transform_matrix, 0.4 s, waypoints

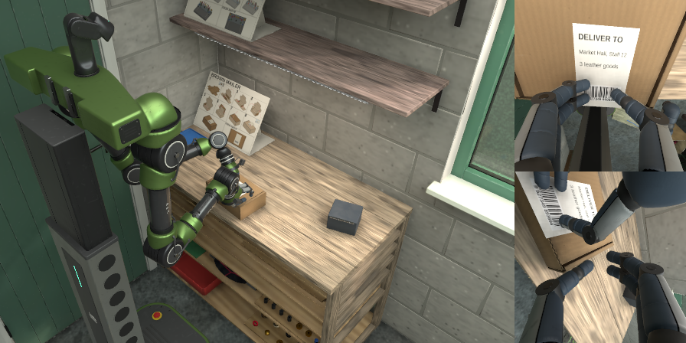R 502 -150 982, 79 7 -61, 61 -22 76, 18, tips 0 -18 145, 12 17 147, -12 16 147. L 507 -55 951, 0 0 -100, -9 -100 0, 30, tips 0 24 146, 12 -23 147, -12 -23 147. Camera -544 -1165 2274, 58 53 -62, 67 -74 0
right matrix: 0.080 0.609 0.789 0.502 0.972 -0.222 0.073 -0.150 0.220 0.761 -0.610 0.982; gripper: 0.018; thumb: 0.000 -0.018 0.145; index: 0.012 0.017 0.147; middle: -0.012 0.016 0.147
left matrix: 0.996 -0.091 -0.004 0.507 -0.091 -0.996 0.004 -0.055 -0.005 -0.004 -1.000 0.951; gripper: 0.030; thumb: 0.000 0.024 0.146; index: 0.012 -0.023 0.147; middle: -0.012 -0.023 0.147

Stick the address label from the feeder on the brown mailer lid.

right matrix: 0.085 0.619 0.780 0.515 0.967 -0.241 0.086 -0.149 0.241 0.747 -0.619 0.955; middle: -0.012 0.017 0.147
left matrix: 0.996 -0.091 -0.001 0.507 -0.091 -0.996 0.002 -0.056 -0.001 -0.002 -1.000 0.949; thumb: 0.000 0.024 0.145; middle: -0.012 -0.022 0.148
